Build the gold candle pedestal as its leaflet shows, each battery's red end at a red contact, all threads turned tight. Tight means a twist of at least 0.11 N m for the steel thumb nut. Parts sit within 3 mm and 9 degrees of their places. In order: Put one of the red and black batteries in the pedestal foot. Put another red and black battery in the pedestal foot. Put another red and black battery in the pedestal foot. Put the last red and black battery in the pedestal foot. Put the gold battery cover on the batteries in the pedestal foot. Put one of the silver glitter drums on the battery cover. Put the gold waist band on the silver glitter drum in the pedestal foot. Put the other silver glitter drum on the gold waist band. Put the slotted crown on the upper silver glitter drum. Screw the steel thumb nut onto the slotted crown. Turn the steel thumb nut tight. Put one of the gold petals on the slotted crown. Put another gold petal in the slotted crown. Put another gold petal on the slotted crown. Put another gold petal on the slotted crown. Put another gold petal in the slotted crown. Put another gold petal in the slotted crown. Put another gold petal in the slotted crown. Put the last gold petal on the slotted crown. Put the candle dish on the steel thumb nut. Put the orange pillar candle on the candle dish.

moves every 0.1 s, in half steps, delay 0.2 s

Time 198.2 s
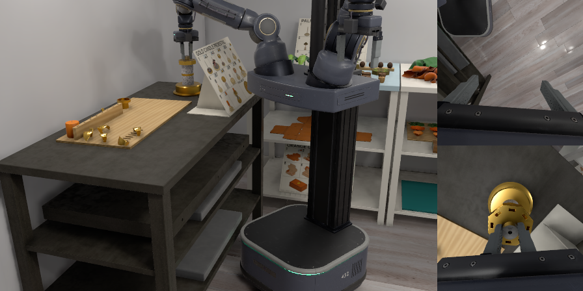C521 R460604818500600500594500534026e468527742 L594567578500600500554500416110e627482644

hold
hold
R502500499500496500500
R502500499500462500500e503496503
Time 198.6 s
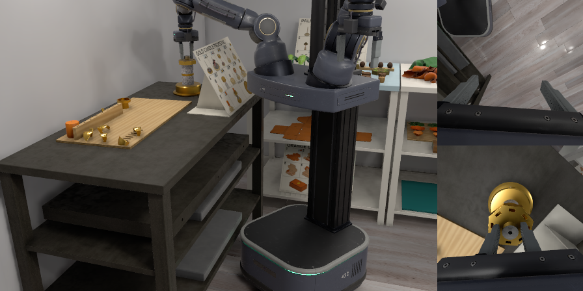C521 R460603818500600500594500534036e468527742 L594567578500600500554500416110e627482644

R502498499500420500500
R502498501500392500500e514474511
R502498501500384500500
R502500501500384500500
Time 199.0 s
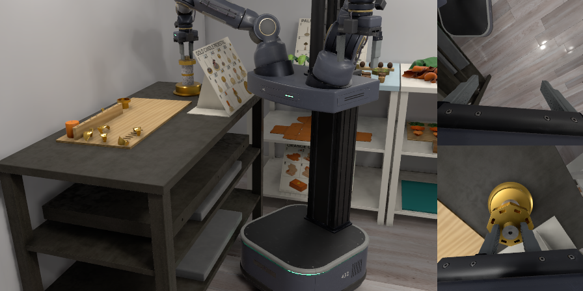C521 R460603818500600500575500566036e469526743 L594567578500600500554500416110e627482644

R502498499501384502500e517468514
R502498499501386502500
R502498499500384500500
R502498501500382500500
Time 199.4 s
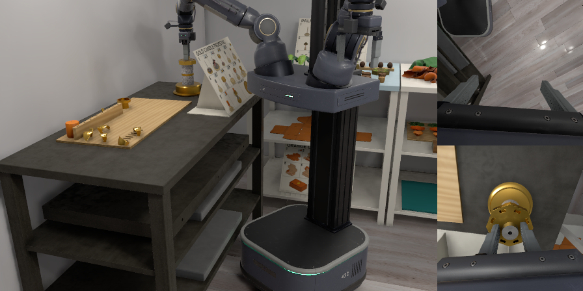C521 R460604818499600500492500600036e474517746 L594567578500600500554500416110e627482644

R502498501500384500500e523470520
R502498501500386500500
R502498499500386500500
R502498499501384502500e527472521
